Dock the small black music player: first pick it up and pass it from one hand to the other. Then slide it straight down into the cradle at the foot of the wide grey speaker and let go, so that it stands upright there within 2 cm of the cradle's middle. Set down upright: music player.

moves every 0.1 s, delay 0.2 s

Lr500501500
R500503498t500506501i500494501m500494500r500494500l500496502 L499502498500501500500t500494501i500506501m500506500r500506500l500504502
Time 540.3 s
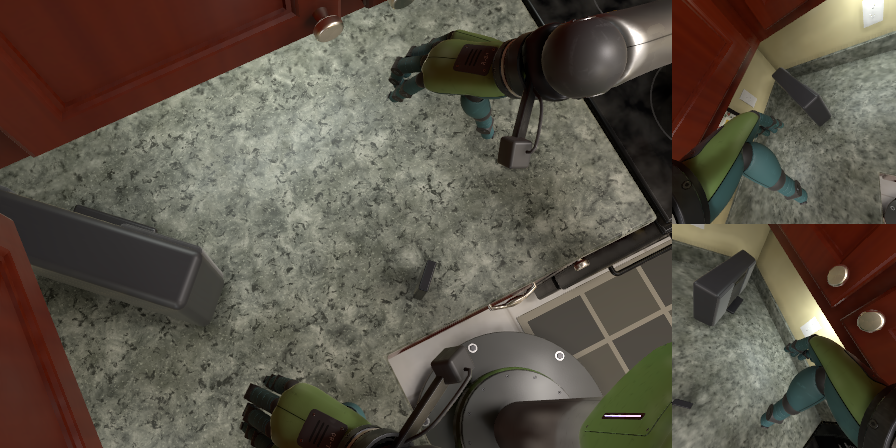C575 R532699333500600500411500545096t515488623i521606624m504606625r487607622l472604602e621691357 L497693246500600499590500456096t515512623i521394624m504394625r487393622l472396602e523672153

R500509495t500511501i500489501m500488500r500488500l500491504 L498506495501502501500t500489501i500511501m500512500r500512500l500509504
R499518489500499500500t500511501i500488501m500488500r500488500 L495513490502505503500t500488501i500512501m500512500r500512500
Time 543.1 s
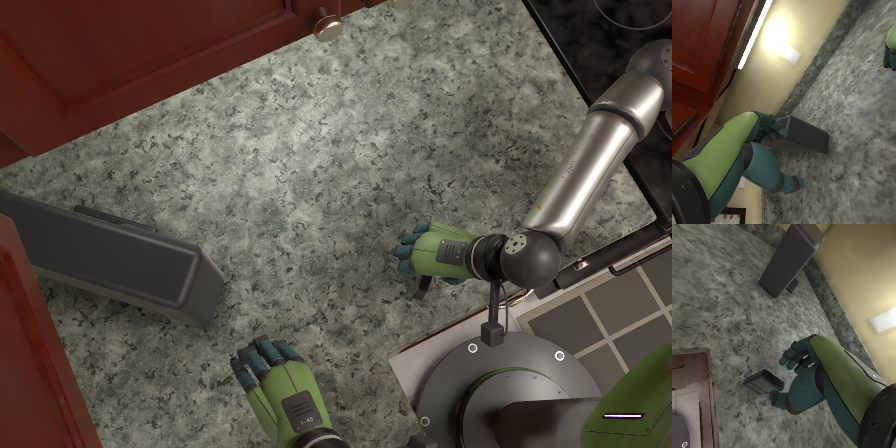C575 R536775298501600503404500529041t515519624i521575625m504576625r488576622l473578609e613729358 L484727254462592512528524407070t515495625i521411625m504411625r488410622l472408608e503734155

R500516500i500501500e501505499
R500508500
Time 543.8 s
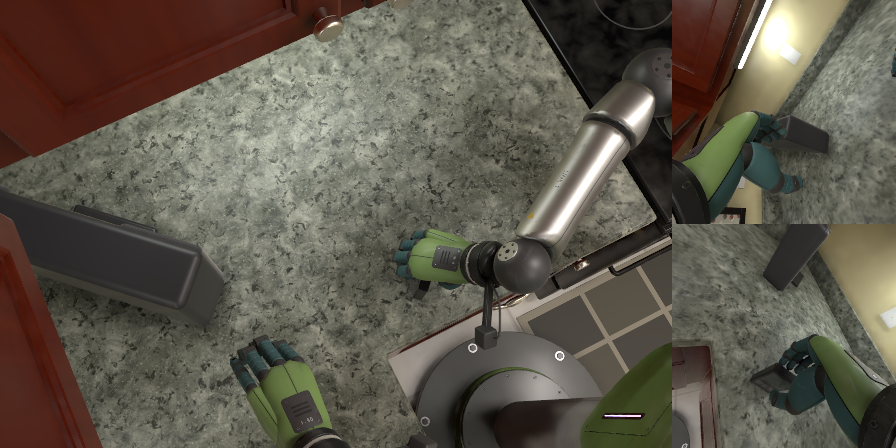C575 R536784298501600503404500529042t515519624i521575625m504575625r488576622l473578609e613733358 L484727254462592512528524407070t515495625i521411625m504411625r488410622l472408608e503734155

Rt500508500i501497501m499497501
Rt501510499i500495500m500497501
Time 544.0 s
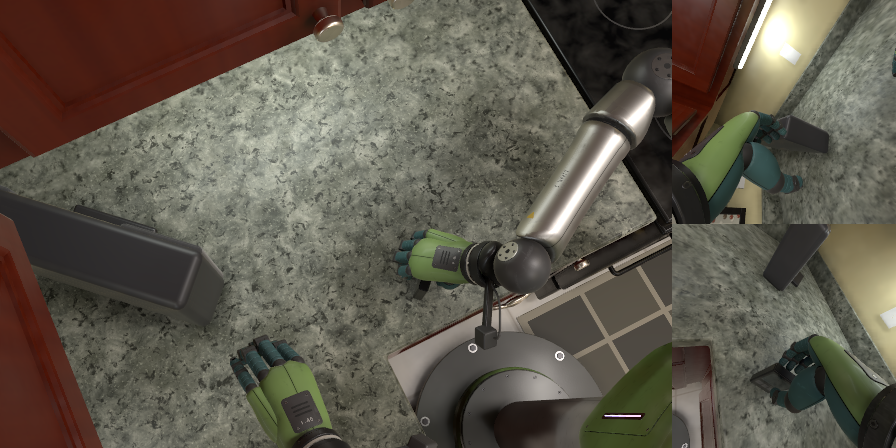C575 R536784298501600503404500529035t515524624i521573626m504573626r488576622l473578609e613733358 L484727254462592512528524407070t515495625i521411625m504411625r488410622l472408608e503734155

Rt502510499i500495500m500497501
Rt502510499i500494499m500496501
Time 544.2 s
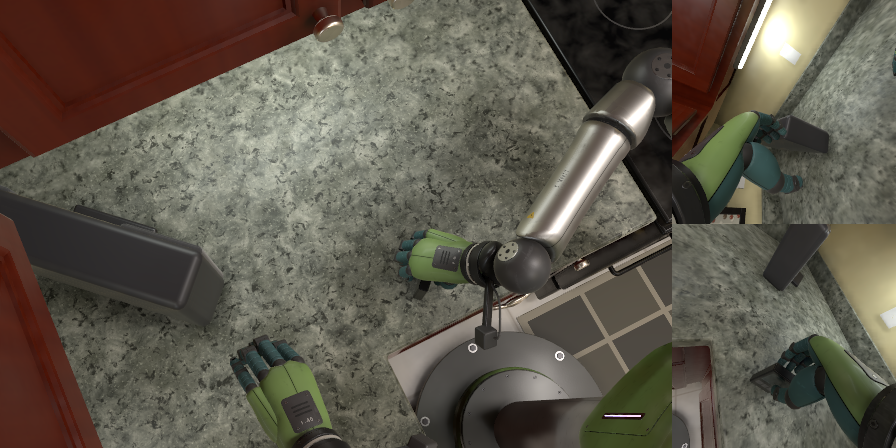C575 R536784298501600503404500529031t515526625i523572626m503572626r488576622l473578609e613733358 L484727254462592512528524407070t515495625i521411625m504411625r488410622l472408608e503734155

Rt502509499i499494499m500496500
Rt501509499i499494499m500495500
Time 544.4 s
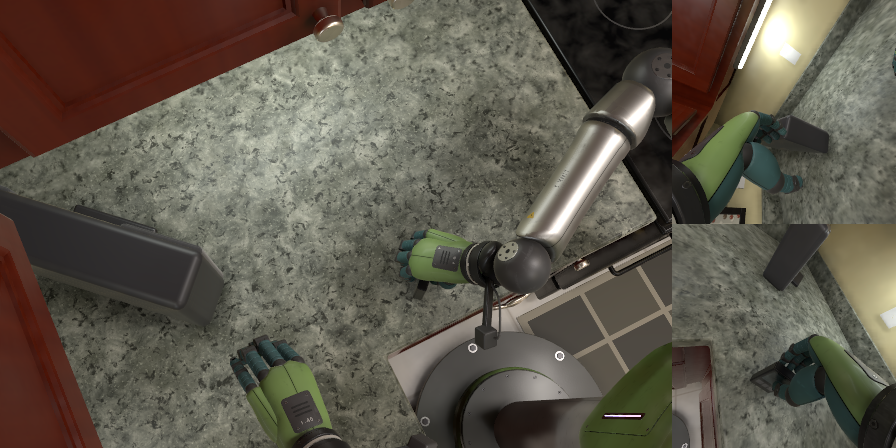C575 R536784298501600503404500529020t516534624i523569626m503570627r488576622l473578609e613733358 L484727254462592512528524407070t515495625i521411625m504411625r488410622l472408608e503734155

Rt501513496i499494499m501495499
Ri499493498m501494499
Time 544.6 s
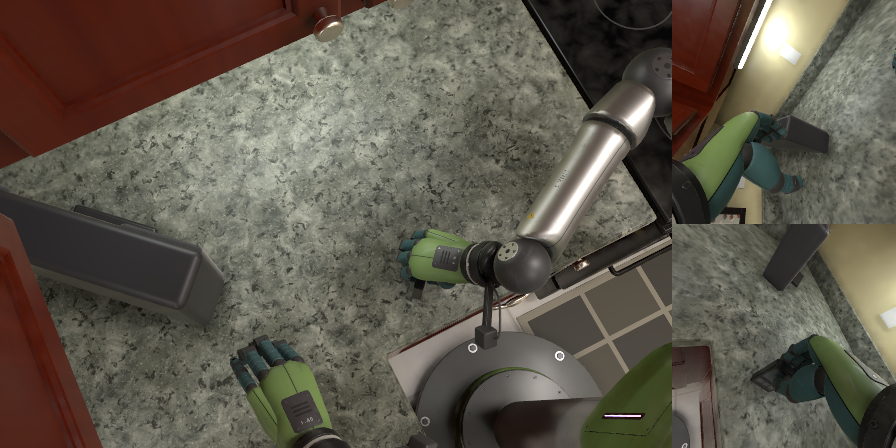C575 R536784298501600503404500529014t517538624i523566626m503567627r488576622l473578609e613733358 L484727254462592512528524407070t515495625i521411625m504411625r488410622l472408608e503734155

Rt500513496m501494498
Rt499513496
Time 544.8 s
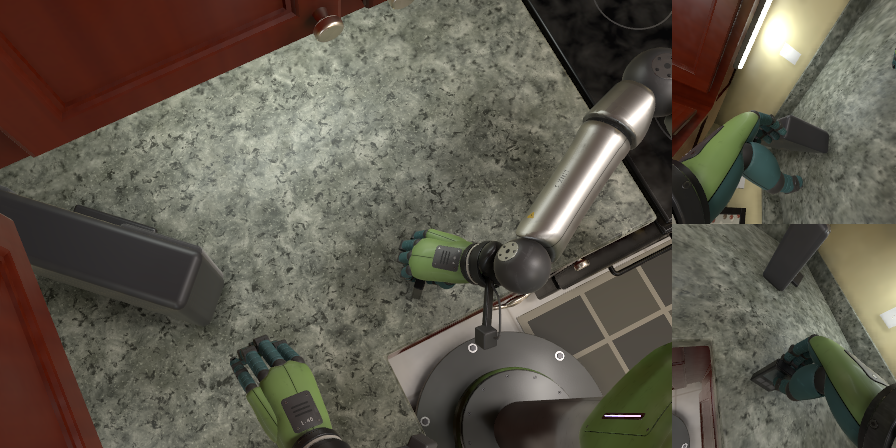C575 R536784298501600503404500529012t517539624i522566626m503566628r488576622l473578609e613733358 L484727254462592512528524407070t515495625i521411625m504411625r488410622l472408608e503734155

R500496500t498513495
R499491500500499500500t498513496 L500500501
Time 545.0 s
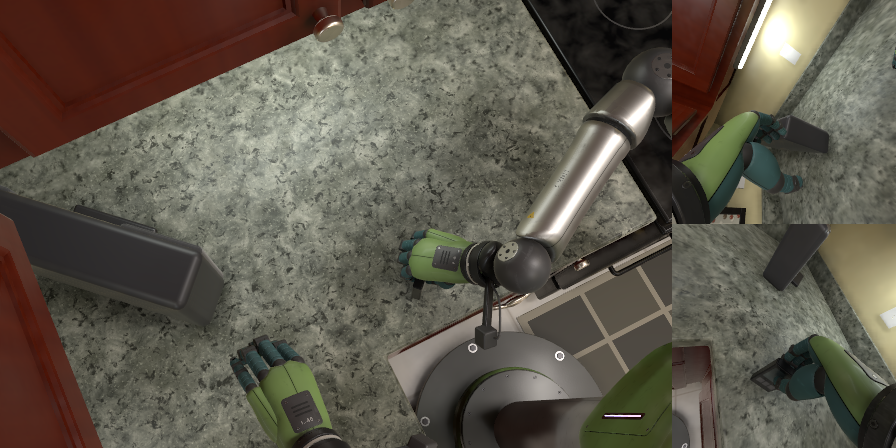C575 R536784298501600503404500529011t517540624i522567626m504566628r488576622l473578609e613733358 L484727254462592512528524407070t515495625i521411625m504411625r488410622l472408608e503734155

R497485503500498500500 L501501504499502501500
R493482509500496500500 L501503508499503503500
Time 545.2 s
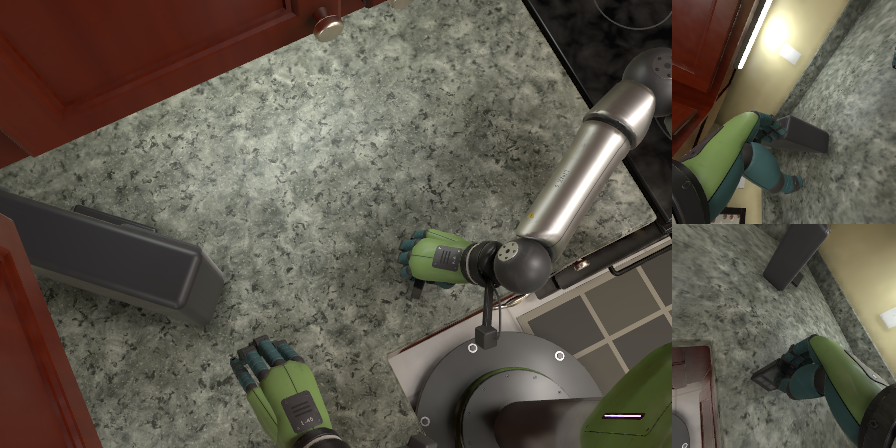C575 R536784298501600503404500529011t516540625i522567626m504566628r488576622l473578609e613733358 L484727254462592512528524407070t515495625i521411625m504411625r488410622l472408608e503734155

R485483517499493501500 L500508515498506506500e496494504
R477487525499489502500 L501512522497509508500e491505515
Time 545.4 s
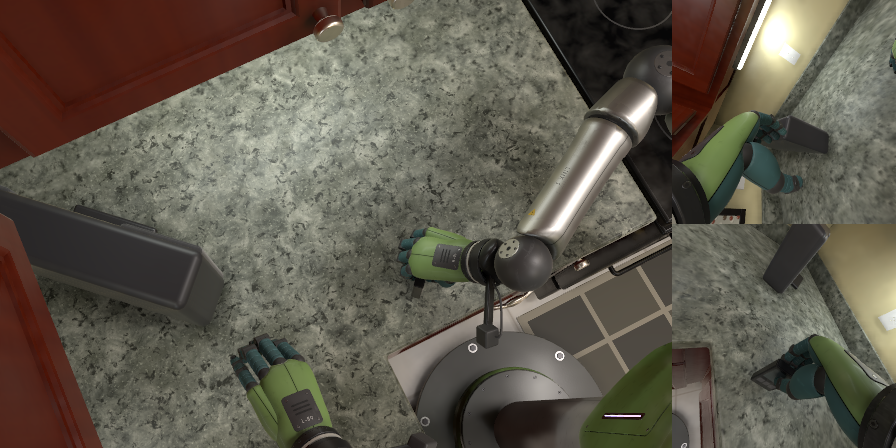C575 R536781299501600503404500527011t516540625i522566626m504566628r488576622l473578609e613731358 L484727255461591511527523407070t515495625i521411625m504411625r488410622l472408608e503733155

R471492531499485502500 L502514529496511509500
R468496534498483502500 L503516533496512511500
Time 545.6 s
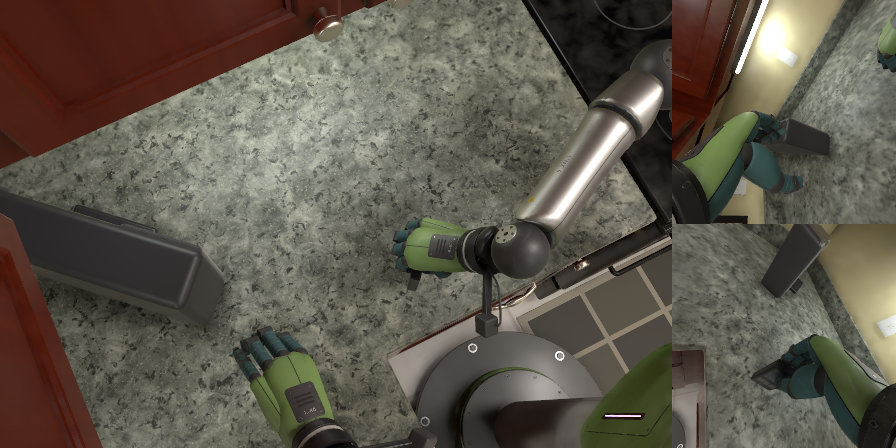C575 R533777302500600503403500522011t516540625i522566626m504566628r488576622l473578609e615729359 L484729258458590512523523405070t515495625i521411625m504411625r488410622l472408608e502731155

R468497532498482503500 L505519534495512512500
R469497529498482504500 L507520534495512513500
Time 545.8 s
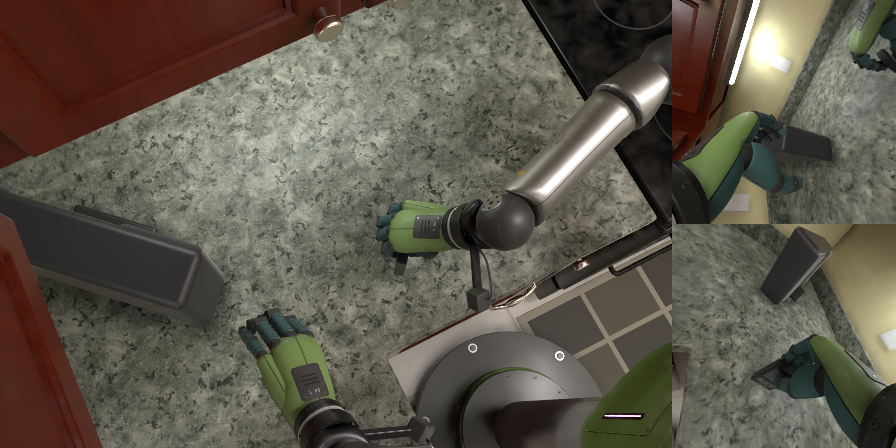C575 R527775309499600502401499511011t516540625i522566626m504566628r488576622l473578609e617728361 L484731264453587513513521403070t515495625i521411625m504411625r488410622l472408608e499735161

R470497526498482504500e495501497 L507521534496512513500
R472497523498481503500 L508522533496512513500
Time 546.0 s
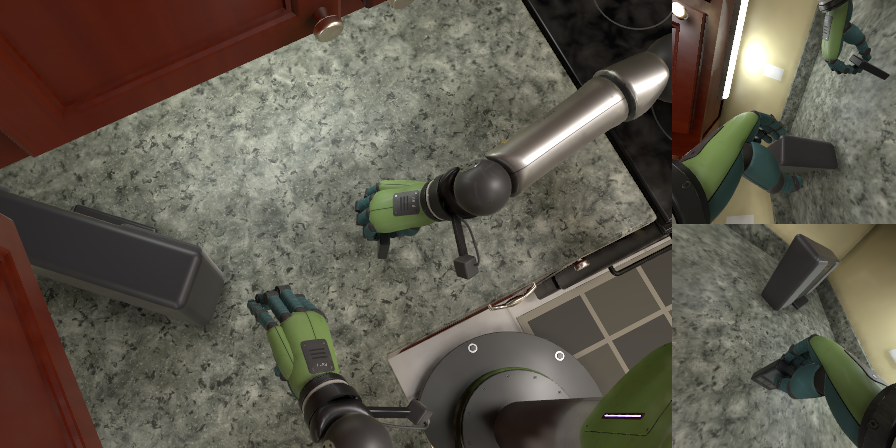C575 R519774316497600500400497498011t516540625i522566626m504566628r488576622l473578609e618729361 L485735271447583514503518402070t515495625i521411625m504411625r488410622l472408608e496741169

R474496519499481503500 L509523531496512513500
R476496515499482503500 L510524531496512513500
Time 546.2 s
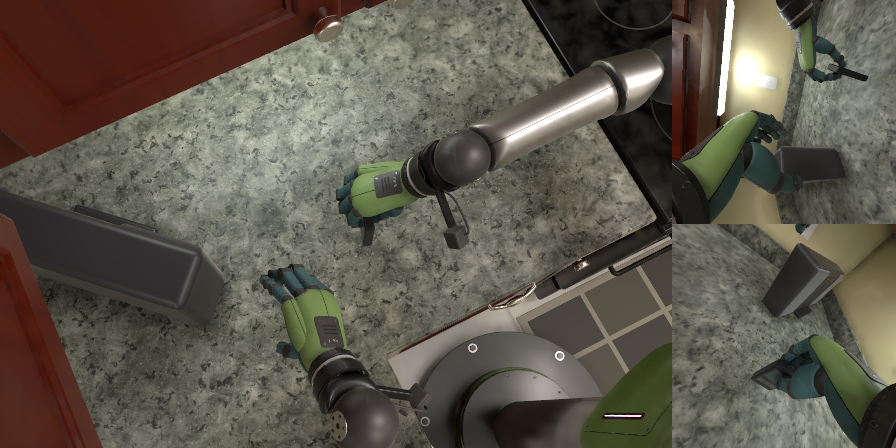C575 R513774321495600498401495485011t516540625i522566626m504566628r488576622l473578609e617729360 L486740279440578517492515401070t515495625i521411625m504411625r488410622l472408608e494746176

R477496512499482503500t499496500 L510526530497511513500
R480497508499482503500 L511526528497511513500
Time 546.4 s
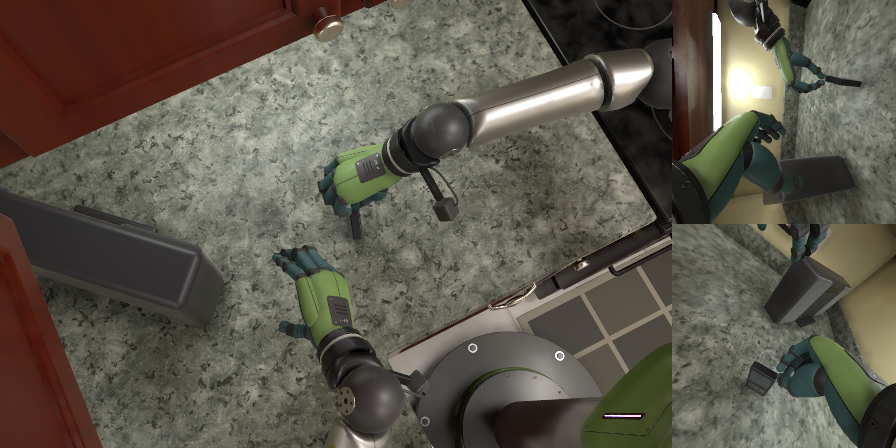C575 R507773326494600496405493471000t515550622i521561625m504561626r488576622l473578609e614730359 L488744286434572520482510402070t515495625i521411625m504411625r488410622l472408608e494750181

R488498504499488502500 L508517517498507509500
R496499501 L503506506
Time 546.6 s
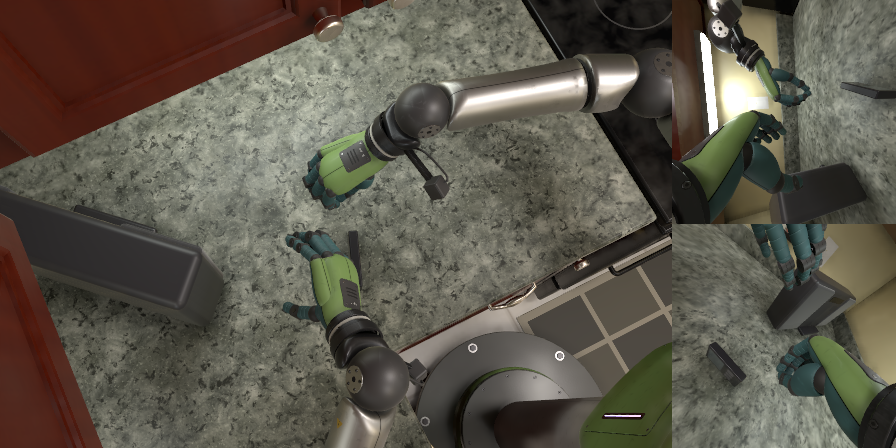C575 R502772328492600494409491459000t514550622i521561625m504560626r488576622l473578609e610732356 L490749292429566524473506404070t515495625i521411625m504411625r488410622l472408608e494754186

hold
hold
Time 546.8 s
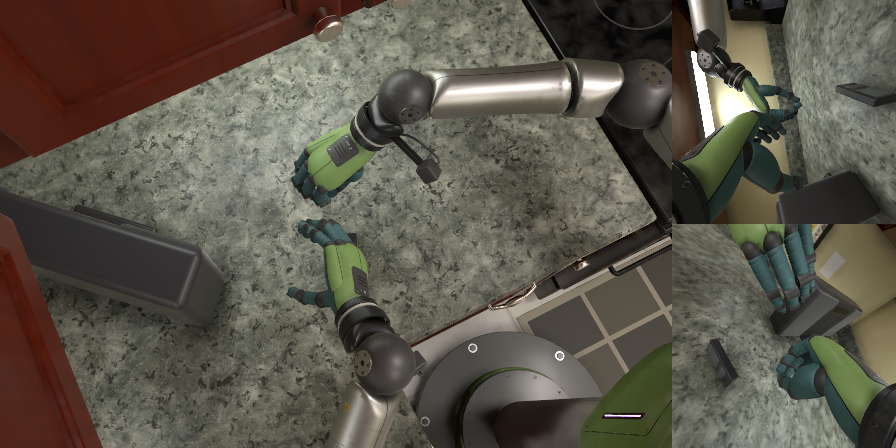C575 R499772329492599492414489450000t514546622i521560624m504560626r488576622l473578609e606733353 L491754297426561527467501406070t515495625i521411625m504411625r488410622l472408608e495756189

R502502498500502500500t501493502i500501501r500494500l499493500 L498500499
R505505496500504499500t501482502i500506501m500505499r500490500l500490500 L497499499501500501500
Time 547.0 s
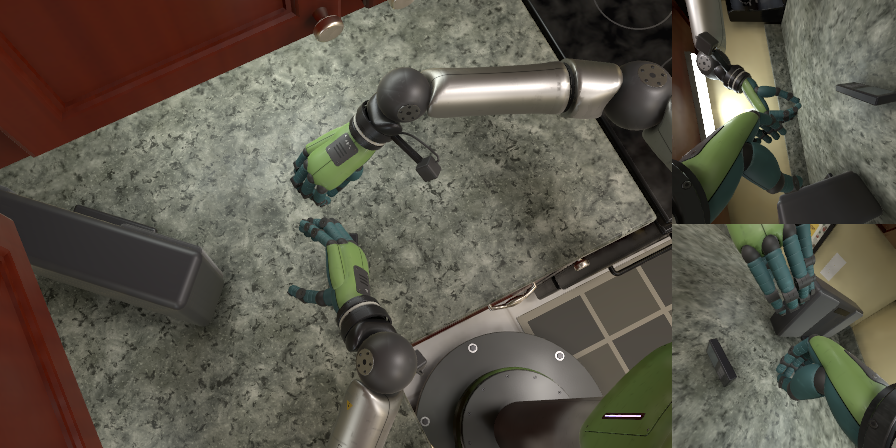C575 R499771329492599492414489450000t514546622i521559624m504560626r488576622l473578609e606734353 L491754297425561527467502406070t515495625i521411625m504411625r488410622l472408608e495757189

R508510492501507498500t501478502i500512501m500511500r500497500l500497500 L494499498502499501500
R510513488501510498500t501479501i500514500m500514500r500505500l500506500 L491498496503499501500
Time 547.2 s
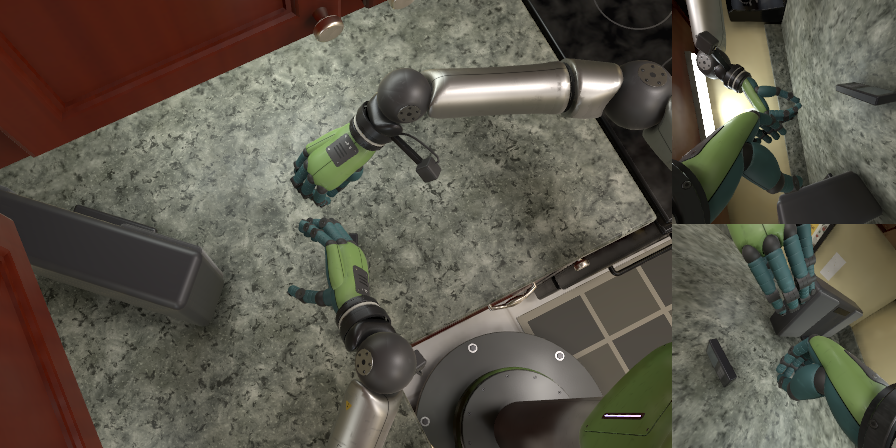C575 R499772329491599492414489451000t514545622i521560624m504560626r488575622l473577609e606734353 L491754297426561527467502406070t515495625i521411625m504411625r488410622l472408608e495756189

R512514482501513498500i500510500 L488497495503499501500
R512513478501515497500 L486497494504499502500
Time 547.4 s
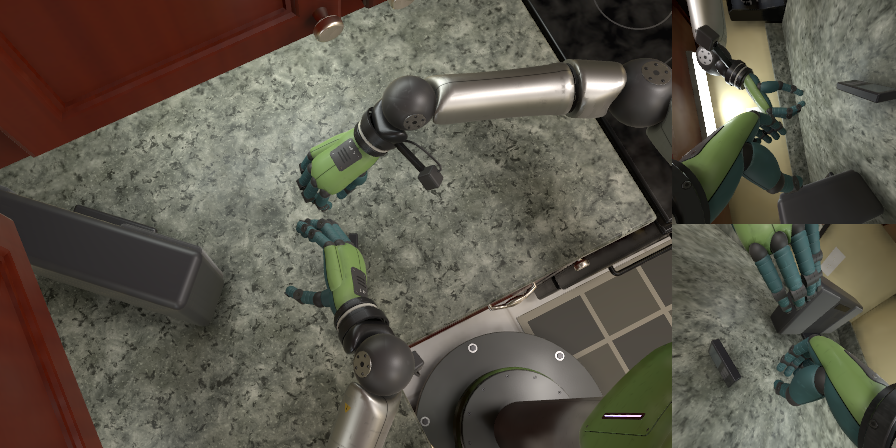C575 R501774327493599493411490455019t515531624i521565625m504565625r488569622l472571609e608734354 L490753297425560528467503406070t515495625i521411625m504411625r488410622l472408608e495756187

R510511474501516497500 L485497494504499502500
R507508471501517497500 L484497493505498502500
